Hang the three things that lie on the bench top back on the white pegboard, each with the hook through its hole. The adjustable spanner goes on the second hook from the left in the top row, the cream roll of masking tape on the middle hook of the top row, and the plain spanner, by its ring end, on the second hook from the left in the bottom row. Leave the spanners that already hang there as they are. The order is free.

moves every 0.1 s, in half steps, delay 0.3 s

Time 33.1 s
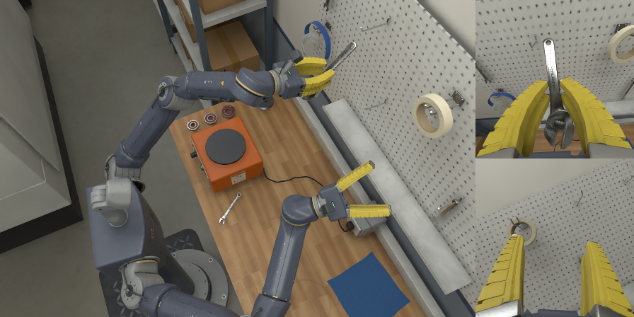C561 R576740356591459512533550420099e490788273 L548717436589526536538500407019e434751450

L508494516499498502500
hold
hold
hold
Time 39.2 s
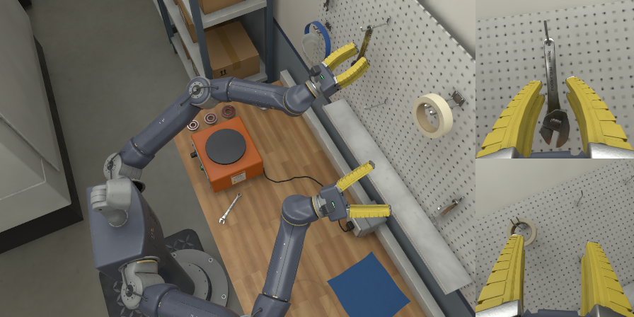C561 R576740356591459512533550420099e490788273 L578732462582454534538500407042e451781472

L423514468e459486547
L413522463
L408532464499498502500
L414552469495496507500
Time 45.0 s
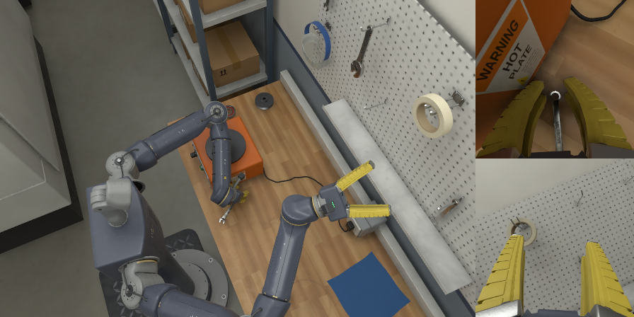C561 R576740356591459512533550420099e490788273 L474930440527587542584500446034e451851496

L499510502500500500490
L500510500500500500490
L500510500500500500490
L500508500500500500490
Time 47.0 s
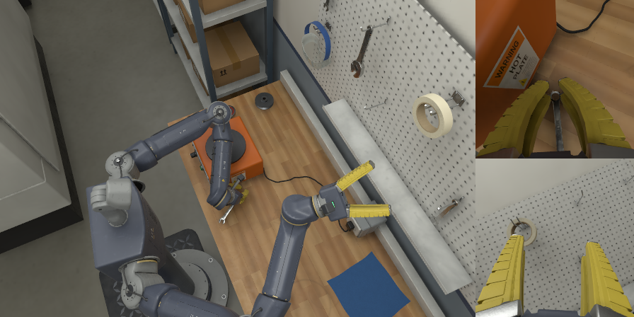C561 R577740356591459512533550420099e490788273 L476922436537581546578500437015e456844491

L520478468518526481500
L521478471517528480500e523492453
L532468476516526477500
L548458485516522474500
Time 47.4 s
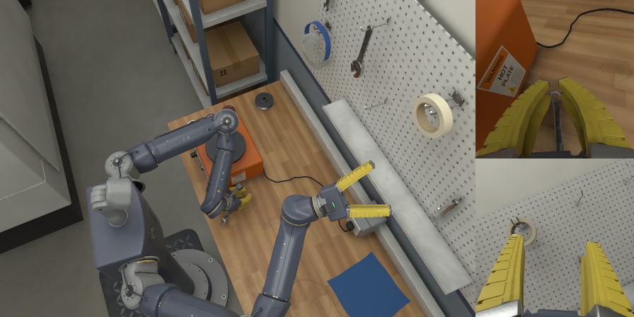C561 R577740356591459512533550420099e490788273 L481917430557567548565500424015e464838478

L565442494517516473500
L575428504515510472500e500460497
L578418511515506472500e495458507
L576414514516502474500e492456511
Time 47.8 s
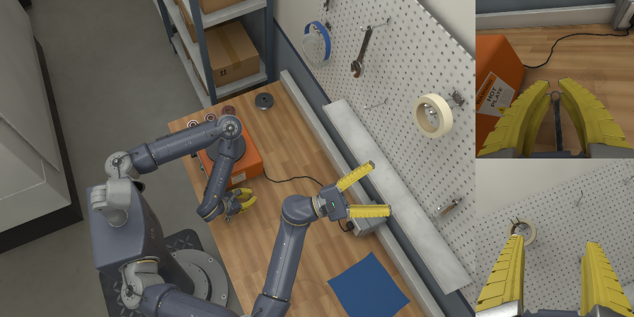C561 R576740356591459512533550420099e490788273 L489909425575550543550500413015e468835469

L568410514510500482500e486450520
L559406510504498491500e480444528
L555402509501498496500
L552400510501498498500
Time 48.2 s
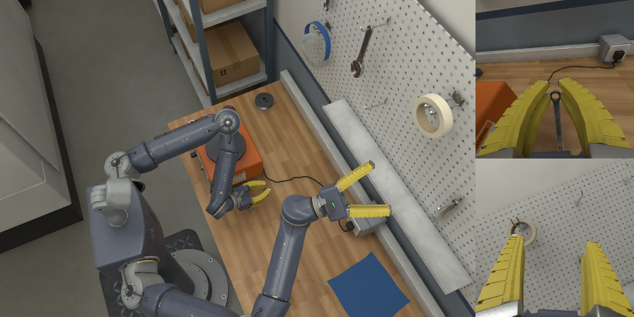C561 R576740356591459512533550420099e490788273 L505892428584530545547501412015e467825470

L552402510
L552400510
L551400511
L550400513
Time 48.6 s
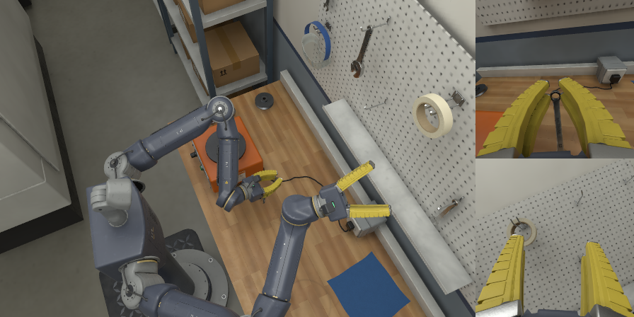C561 R577740356591459512533550420099e490788273 L517871430584528547549500413015e463813476

L550400513
L551400514
L550400513498504499500
L548400515
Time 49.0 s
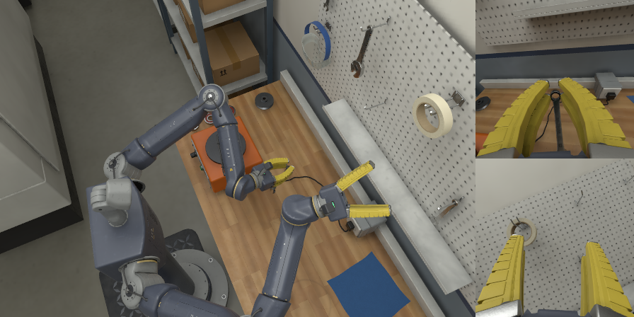C561 R576740356591459512533550420099e490788273 L528850432584528547549501413015e457802480

L547400516501504498500
L548400515501506498500
L547400516500506500500
L546400518500506500500
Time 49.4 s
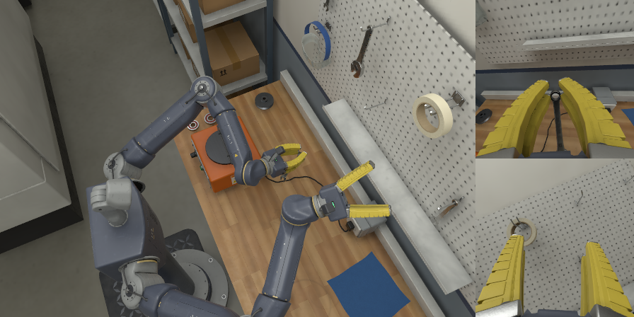C561 R576740356591459512533550420099e490788273 L539828435584528546548500412015e452794483

L545400517500508500500
L545400517500508500500
L541408519500508500500
L536418515500508500500
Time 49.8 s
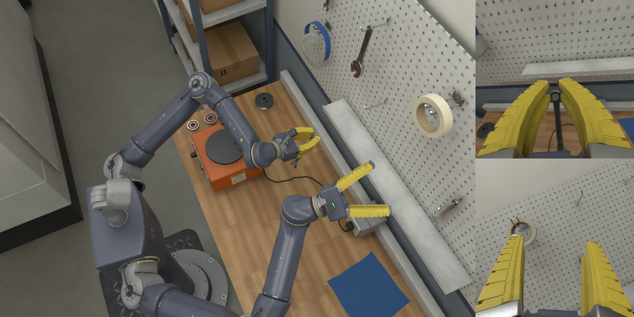C561 R576740356591459512533550420099e490788273 L549807438586528543544500410015e449788484

L525440513499506502500
L517462507498504503500
L509482504
hold
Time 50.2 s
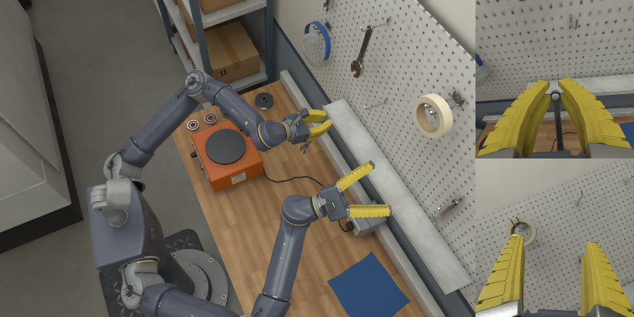C561 R576740356591459512533550420099e490788273 L557788442588529538539500408015e447784482

L502498501
L500500500
hold
hold
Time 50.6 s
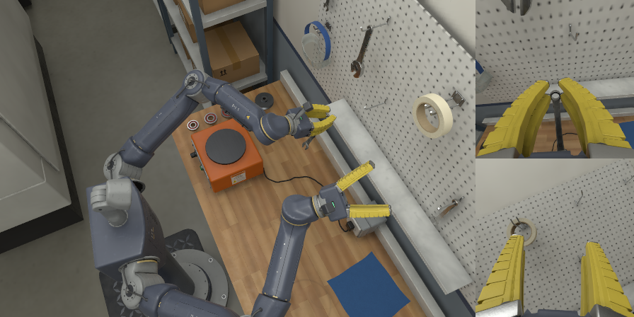C561 R576740356591459512533550420099e490788273 L559784443588530536538500408015e447783481

L511486498
L524474497
L532464493500500497500
L535462493
L535460493502502497500
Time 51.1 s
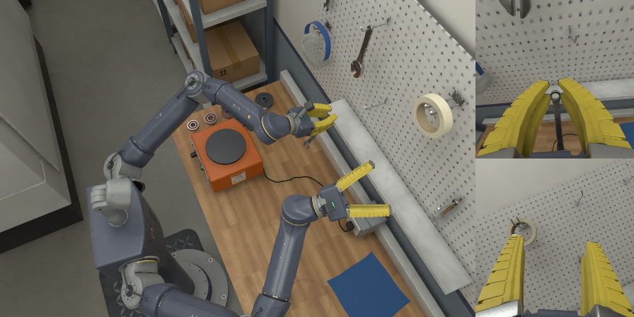C561 R576740356591459512533550420099e490788273 L561782443588531537538500408015e447782480

L535462493502502497500
L527468497
L520478497
L510488497501500498500
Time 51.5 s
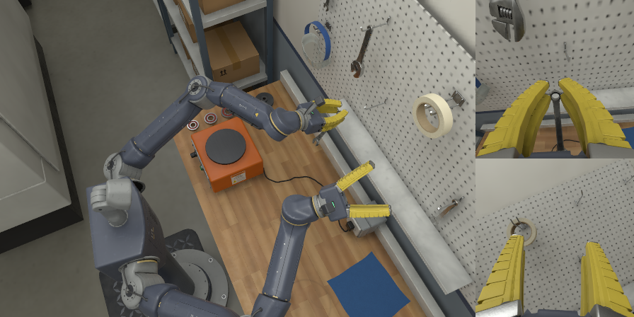C561 R577740356591459512533550420099e490788273 L568774441589529536538500407015e451781473

L504494498
hold
hold
hold
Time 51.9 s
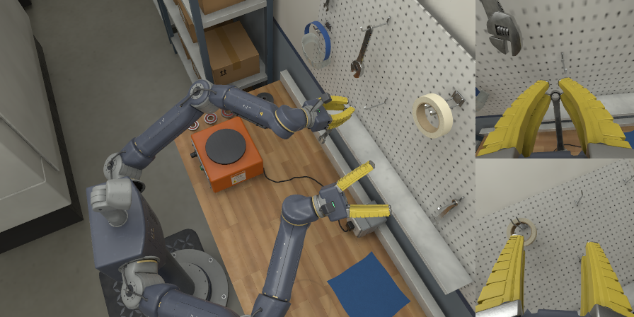C561 R576740356591459512533550420099e490788273 L572770440589528536538500407015e453781468

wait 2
L512486494
L522474486
L527472482
L525476488
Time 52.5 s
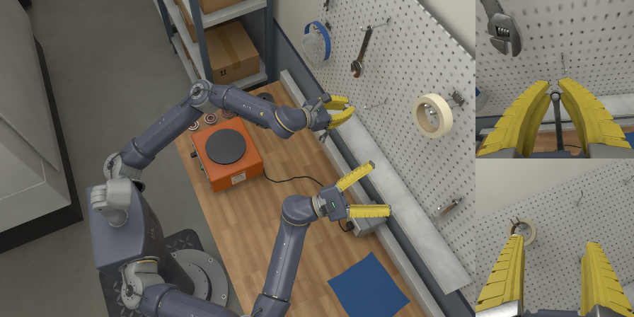C561 R576740356591459512533550420099e490788273 L572770441589528536538500407015e453780468

L525480496
L525486496
L526490498
L523494499
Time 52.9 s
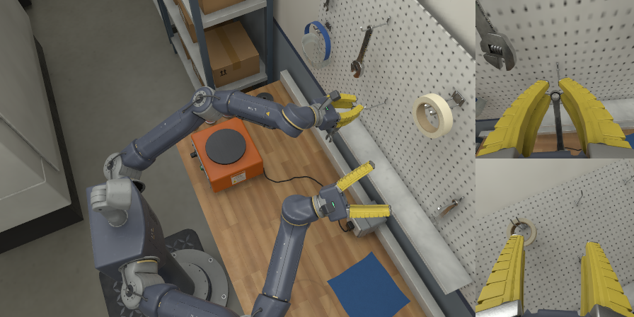C561 R576740356591459512533550420099e490788273 L578764438589528536538500407015e456780459

L518498503
L514502505
L511506505
L509510504
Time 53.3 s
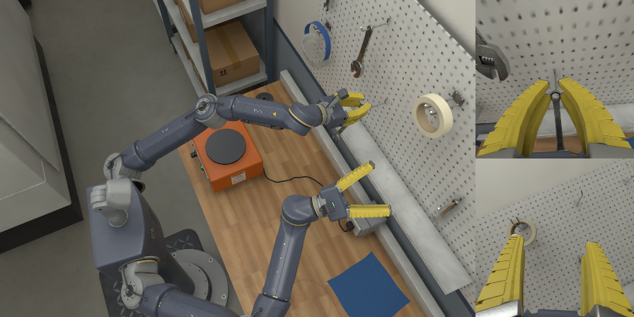C561 R576740356591459512533550420099e490788273 L583763438589528536538500407015e459780451

L508510503
L508510503
L506510502
L505510503
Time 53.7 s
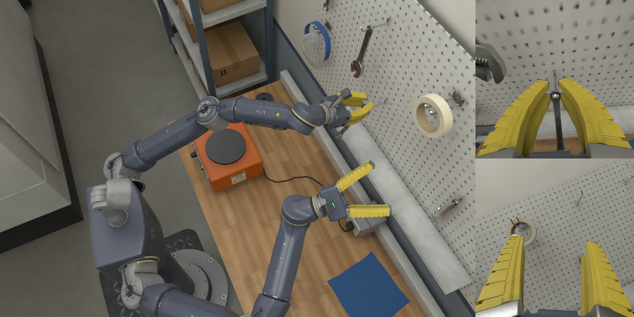C561 R576740356591459512533550420099e490788273 L585764439589528536538500407015e460782449

L505508503
L503508502
L504508501
L506508502
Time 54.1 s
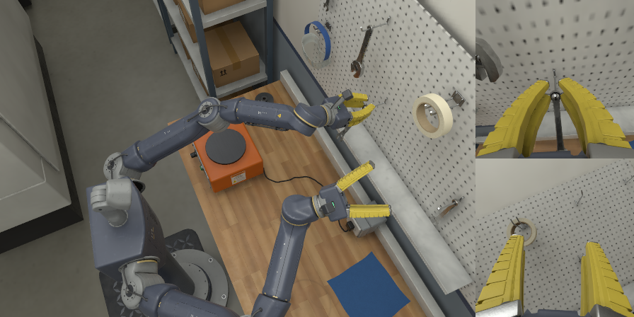C561 R576740356591459512533550420099e490788273 L586766439589528536538500407015e461783449

L506508502
L505506503500500497500
L505504503504500491500e496500517
L505504503508500481500
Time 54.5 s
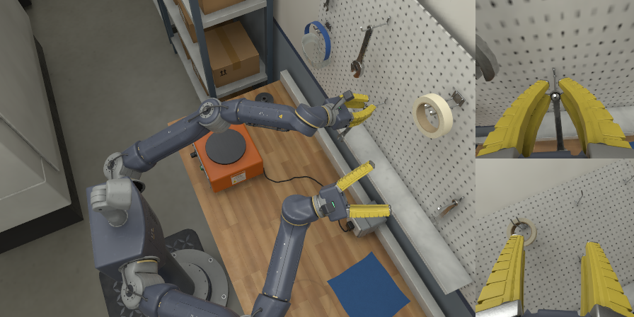C561 R576740356591459512533550420099e490788273 L588768440589528536538500407015e461784449

L504502501511500474500
L505502503513500468500
L506504502514500466500
L508504503513500468500
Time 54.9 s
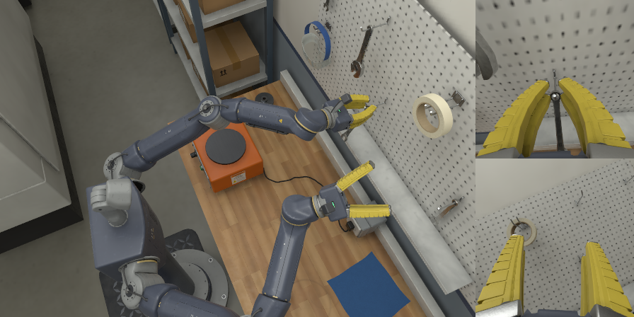C561 R576740356591459512533550420099e490788273 L589769440591518537538500408015e461785452

L507504500512502469500
L506504502511502474500
L505504503509500480500
L504504501506500487500
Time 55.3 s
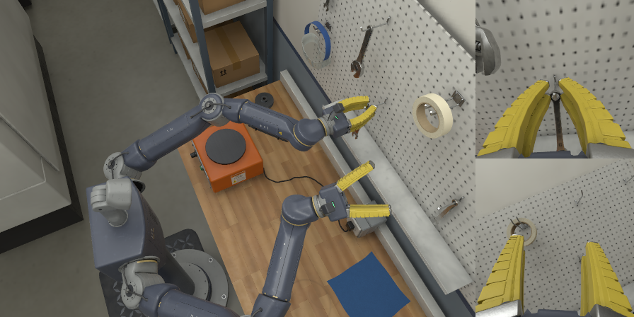C561 R576740356591459512533550420099e490788273 L590769441592492538538500408015e461789459

L502504501502500494500
hold
hold
L500504500500498500525
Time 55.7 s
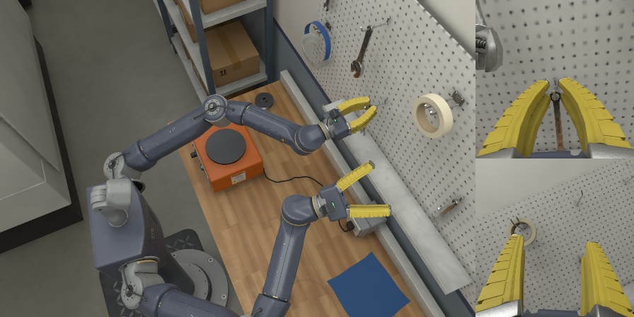C561 R576740356591459512533550420099e490788273 L591770441590477537538500407015e463795461

hold
hold
hold
hold
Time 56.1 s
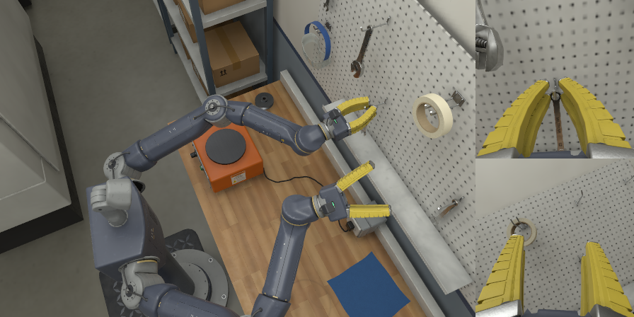C561 R576740356591459512533550420099e490788273 L591770441590477537538500408015e463795461

hold
hold
hold
L498500499
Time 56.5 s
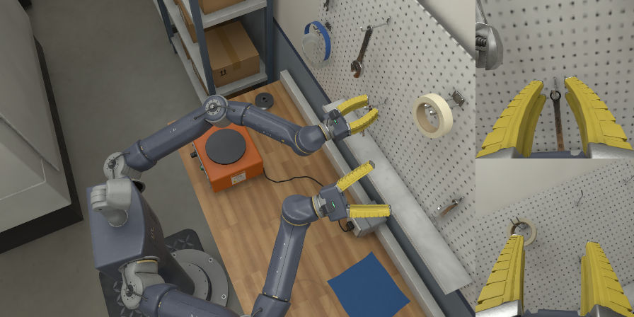C561 R576740356591459512533550420099e490788273 L591771441590477537538500408041e463795461

L481502492
L463506484
L445508478500500500503e481488538
L435510474500500500520e478488538
L427514471e480494539
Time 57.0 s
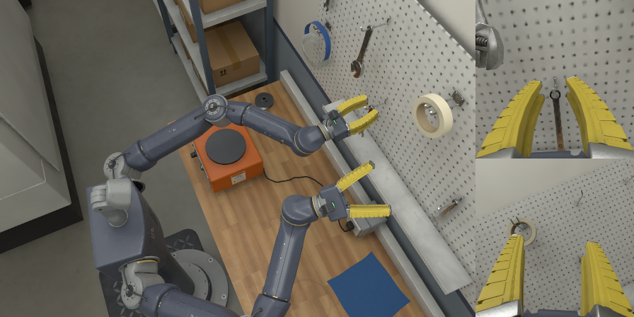C561 R577740356591459512533550420099e490788273 L589771440590477537538500408042e463795462

L424518469500500500540e483500535
L424520469500500500540
L427520471500500500540
L443518477500498500535
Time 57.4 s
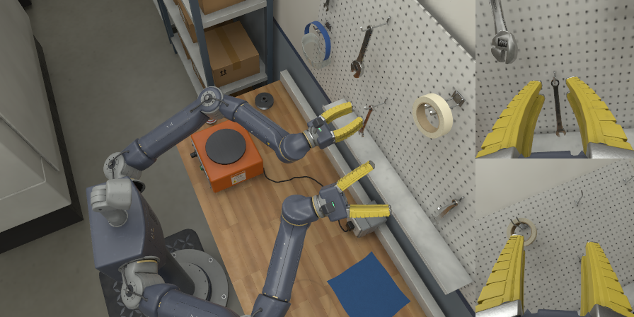C561 R576740356591459512533550420099e490788273 L576773435590477537538500407042e459793471

L460512484
L480506491
hold
hold
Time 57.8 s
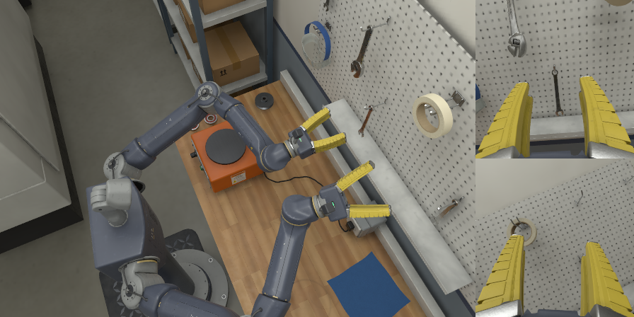C561 R576740356591459512533550420099e490788273 L561777429590477536537500407091e456795476

hold
hold
hold
hold
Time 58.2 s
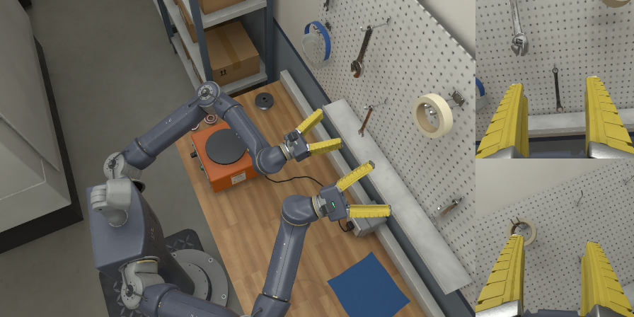C561 R576740356591459512533550420099e490788273 L558778428590477537538500408100e456795477

hold
hold
hold
hold
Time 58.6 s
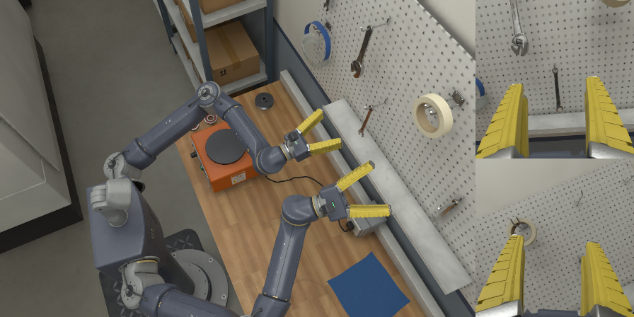C561 R576740356591459512533550420099e490788273 L558778428590477537538500408100e456795477

hold
hold
hold
hold
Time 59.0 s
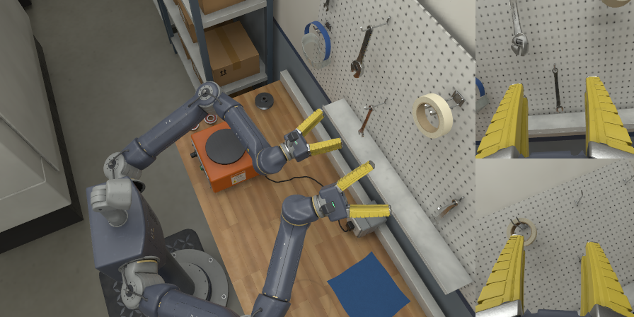C561 R576740356591459512533550420099e490788273 L558778428590477537538500408100e456795477

done
